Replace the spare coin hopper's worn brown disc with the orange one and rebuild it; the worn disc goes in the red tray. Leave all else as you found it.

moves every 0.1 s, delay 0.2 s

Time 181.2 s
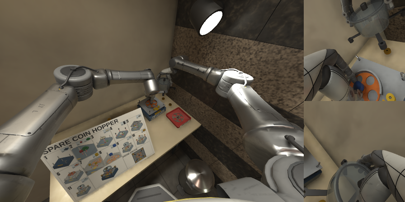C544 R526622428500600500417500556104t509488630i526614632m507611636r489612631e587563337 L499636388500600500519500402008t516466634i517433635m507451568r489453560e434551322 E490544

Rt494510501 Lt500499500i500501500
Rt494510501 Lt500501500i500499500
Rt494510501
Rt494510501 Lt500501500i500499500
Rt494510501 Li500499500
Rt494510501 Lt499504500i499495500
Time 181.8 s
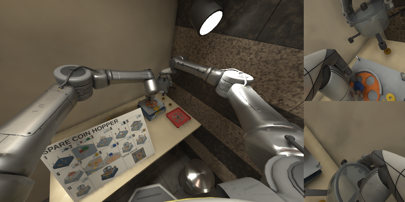C544 R526622428500600500417500556104t509488630i526614632m507611636r489612631e587563337 L499636388500600500519500402010t516468634i517431636m507451568r489453560e434551322 E490544

Rt494510501 Lt499505500m500501505r500502505
Rt494510501 Li500496500m500501504r500503507
Rt494510501 Lt500502500m500501508r500503507
Rt494510501 Lr500501506
Rt494510501
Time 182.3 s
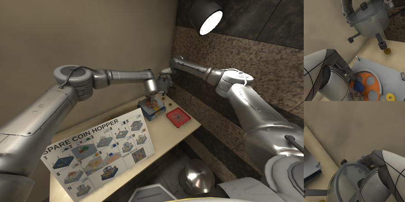C544 R526622428500600500417500556104t509488630i526614632m507611636r489612631e587563337 L499636388500600500519500402018t515473635i516426636m507452572r489456566e434551322 E490544

Rt494510501 Lm499500502r500500503
Rt494510501 L499498498m499500502
Rt494510501 L499497498m500500502
Rt494510501 L499496498m500500502
Rt494510501 L499495498m500500502
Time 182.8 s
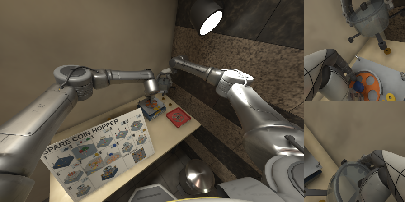C544 R526622428500600500417500556104t509488630i526614632m507611636r489612631e587563337 L499636388500600500519500402018t515473634i517426636m507453577r489456571e434551322 E490544

Rt494510501 L499492499m500500502
Rt494510501 L499490499
Rt494510501 L499490498
Rt494510501 L499492498
Rt494510501
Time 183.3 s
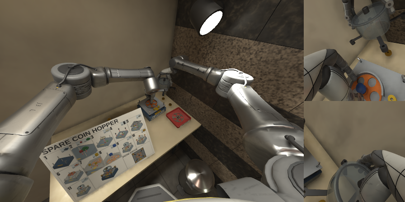C544 R526622428500600500417500556104t509488630i526614632m507611636r489612631e587563337 L499632388500600500519500402018t515473634i517426636m507453580r489456571e433549322 E490544

Rt494510501
Rt494510501
Rt494510501
Rt494510501 Lt501496500i500504500
Rt494510501 L500498499t501494500i500506500
Rt494510501 Li500506500
Rt494510501 Lt501495500i500506500
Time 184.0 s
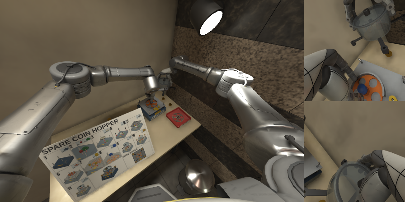C544 R526622428500600500417500556104t509488630i526614632m507611636r489612631e587563337 L499631388500600500519500402017t515472634i517426636m507453580r489456571e433548322 E490544

Rt494510501 Lt501495500i500506500
Rt494510501 Li501506500
Rt494510501 Lt501495500i501506500
Rt494510501 Lt500499499i500502499
Rt494510501 Lt501490497i501511496m500500499r500500499
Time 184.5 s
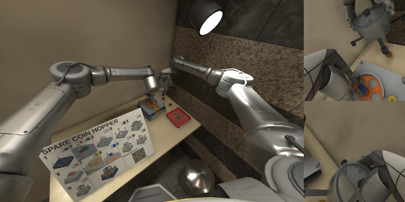C544 R526622428500600500417500556104t509488630i526614632m507611636r489612631e587563337 L500631388500600500519500402003t516464634i517436636m507453580r489456571e433548322 E490544

Rt494510501 Lt500499500i500501500m499500500r500500501
Rt494510501 Lt500498499i501503499r499500500
Rt494510501 L499499499t501485495i503514494m500500498r500500498
Rt494510501 L500499499t503470486i506529484m501500496r500500497
Rt494510501 L500499499t503472487i505526486r500500497
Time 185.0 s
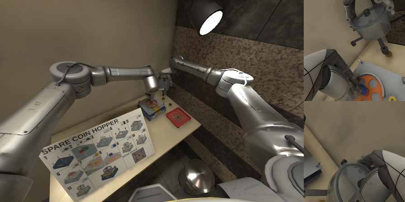C544 R526622428500600500417500556104t509488630i526614632m507611636r489612631e587563337 L500631388500600500519500402000t517459634i518442635m506453580r489456571e433548322 E490544

Rt494510501 L500499499t503482492i502518491m500500497r500500497
Rt494510501 L499500499t502491496i502509496m500500497r500500497
Rt494510501 L499502499t499506502i499492503m500500504r500500504
Rt494510501 L499503499t499506501
Rt494510501 L499504499i499493502
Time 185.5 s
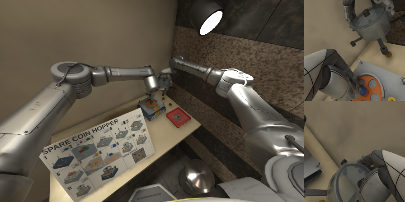C544 R526622428500600500417500556104t509488630i526614632m507611636r489612631e587563337 L500631389500600500519500402000t518456632i520445634m507453575r489456567e434549322 E490544

Rt494510501 L499505498i499497500
Rt494510501 L499505498i499500500
Rt494510501 L499504498i500503499
Rt494510501 L499506499t501496499i501508498m500500499r500500498
Rt494510501 L499508499m500500498
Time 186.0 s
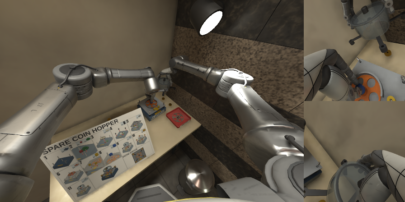C544 R526622428500600500417500556104t509488630i526614632m507611636r489612631e587563337 L500634389500600500519500402000t517461633i517437636m507453580r489456572e434550322 E490544

Rt494510501 L499509498r500500497
Rt494510501 L499510498t501495499m500500498
Rt494510501 L499511498t500495499i501507497
Rt494510501
Rt494510501
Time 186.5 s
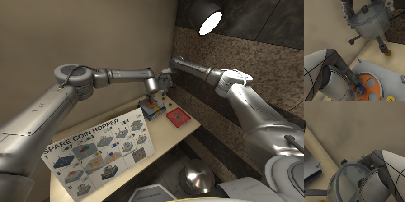C544 R526622428500600500417500556104t509488630i526614632m507611636r489612631e587563338 L500634390500600500519500402000t517461633i518439636m507453578r489456569e434551323 E490544

Rt494510501
Rt494510501
R497499497t494510501 L499507499t500497500i501504499
R493499491t494510501 L499499499t500499500i500501500
R489499483t494510501 L499493498t500501500i500499500
R485497475499500500500t494510501 L499488498e496499500
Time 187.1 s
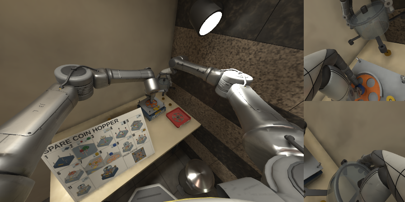C544 R525622428500600500417500556104t509488630i526614632m507611636r489612631e587563338 L500634390500600500519500402000t517461633i518439635m507453577r489456568e435551323 E490544

R481496468t494510501 L495486495501499500500t500501500i500498500e493498500
R477496464t494510501 L485488488500495500500t499505500i499493500m500500501r500500501e488495499
R475497462499500499500t494510501 L475490480500491499500t499510501i499490501m500500502r500500502e481490498
R475498463t494510501 L464491473500487500500t498513501i499487501e474489496
R475499464t494510501 L457490469500484500500t498513500i499487500m500500502r500500502
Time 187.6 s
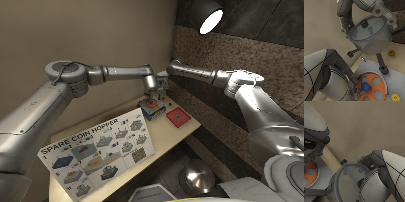C544 R516621413500600499418501557104t509488630i526614632m507611636r489612631e595562334 L496629386500600500524500403004t516464633i517435635m507453577r489456569e431548322 E490544

R476499464499500500500t494510501 L454489467499483500500
R477498465498500500500t494510501 L454489466499482500500t499504500
R479498468t494510501 L456490466499483501500i500498500
R483499473t494510501 L461491471499485501500
R487499480t494510501 L470493478499489501500
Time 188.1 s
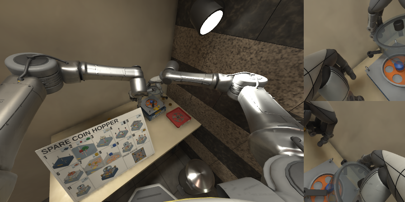C544 R504621395501600497418503557104t509488630i526614632m507611636r489612631e598563333 L474624370501600501551500414026t514479634i516421635m507453580r489456571e414540318 E490544

R492499487t494510501 L481496485499492501500
Rt494510501 L491498492
Rt494510501
Rt494510501
Rt494510501
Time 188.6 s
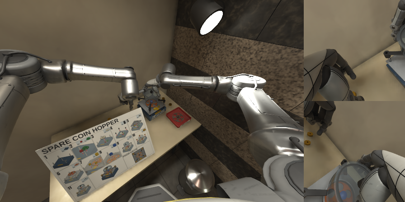C544 R500621388501600497418503557104t509488630i526614632m507611636r489612631e598565333 L463621362500600500563500422026t514478634i516420635m507453580r489456571e405537314 E490544

Rt494510501 Lt500501500i500498501m499500501
Rt494510501 Lt499507501i501491502m499499510r500501504
Rt494510501 Lt497518502i503481502m498488535r500501522
Rt494510501 Lt496526500i506478500m498465549r498476552
Rt494510501 L500499499t496524498i505479498m498444543r498447556
Rt494510501 Lt498515497i506485497m501448522r498436536
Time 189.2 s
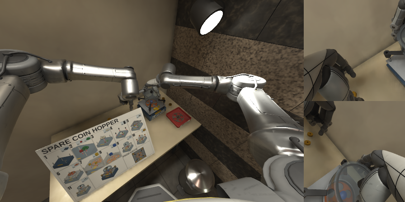C544 R500621388501600497418503557104t509488630i526614632m507611636r489612631e598564333 L463621362500600500563500422047t512490636i518406638m506449603r489459585e405536314 E490544

Rt494510501 Lm502467505r502452510
Rt494510501 Li502497499m502485500r502476499
Rt494510501 Lr501489498
Rt494510501 Lt501496501i500506501m500505500r500503499
R499498499501500499500t494510501 Lt501493501i500509501m500510500r500510500
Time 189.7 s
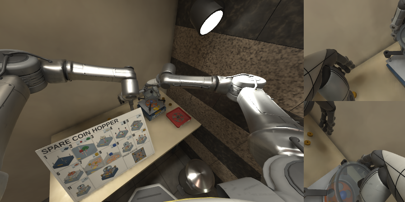C544 R500621388501600497418503557104t509488630i526614632m507611636r489612631e598564333 L464621362500600500563500422104t509510633i525388635m506390635r489391632e405536314 E490544

R499499499502500499500t494510501 Lt502490501i500511501m500511500r500512500
R499501498t494510501 Lt502490500i500510500m500510500r500511500
R499502498t494510501 Lt502491500i500510500m500510500r500510500
R499502499t494510501 Lt501491500i500510500m500511500r500511500
Rt494510501 Lt502491500i500510500m500511500r500511500
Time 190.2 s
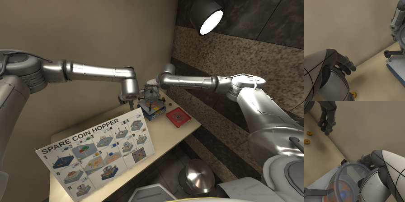C544 R500621388502600498418503557104t509488630i526614632m507611636r489612631e598565333 L464621362500600500563500422084t510499634i525400636m506400636r489401631e405536314 E490544

R500501498t494510501 Lt502490500i500510500m500511500r500511500
R500501498t494510501 Lt502491500i500509500m500505500r500505500
Rt494510501 Lt501491500i500504500m500505500r500504500
R499501499t494510501e498498501 Lt500497500i500503500
R499503499t494510501 Lt501497500
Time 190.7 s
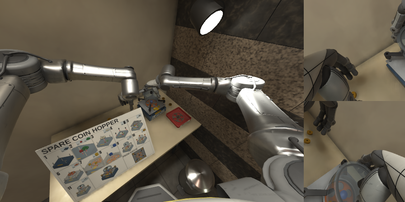C544 R500623388502600498418503557104t509488630i526614632m507611636r489612631e598566333 L464621362500600500563500422054t513485634i525415636m506416636r489416631e405536314 E490544

R500504499t494510501 Lt500493499i500506499m500503499
R500504498t494510501 Lt500499500i500501500m500501500
R500503498t494510501
R499502499t494510501 Lt500502500i500498500m500499500
R499501499t494510501 Lt500501500
